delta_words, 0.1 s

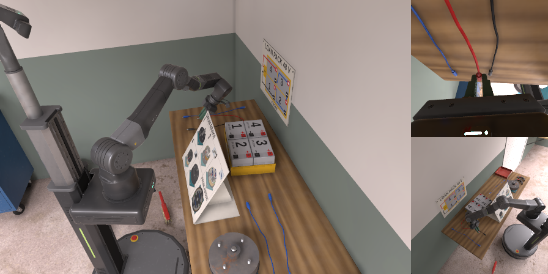R -84 945 1433, -60 80 3, 14 14 -98, 11. Base. Camera 1013, -4 61 79, 100 6 0

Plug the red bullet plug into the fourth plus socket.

R right 33 up 15 near 19 tipaway 6 ccw 4 tipright 6 close 11 B500500500
